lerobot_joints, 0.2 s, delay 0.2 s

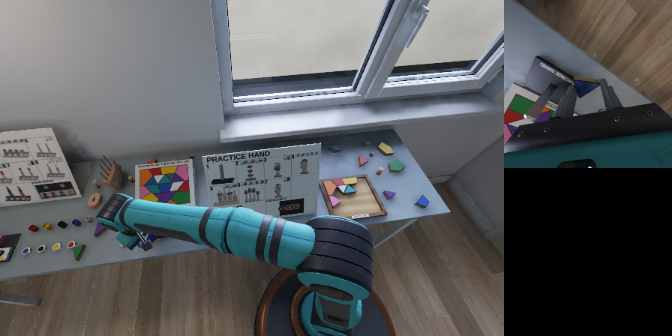R joints -46 11 101 0 67 16, 538 492 84, 0 0 -100, -51 86 0, 44. Camera 140 298 898, 51 -26 -82, -45 -89 1
{"j1.pos": -46.0, "j2.pos": 10.8, "j3.pos": 101.3, "j4.pos": -0.2, "j5.pos": 67.4, "j6.pos": 15.7, "grip.pos": 40}

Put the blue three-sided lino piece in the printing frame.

{"j1.pos": -39.9, "j2.pos": -1.4, "j3.pos": 112.6, "j4.pos": 0.0, "j5.pos": 68.6, "j6.pos": 15.1, "grip.pos": 38}
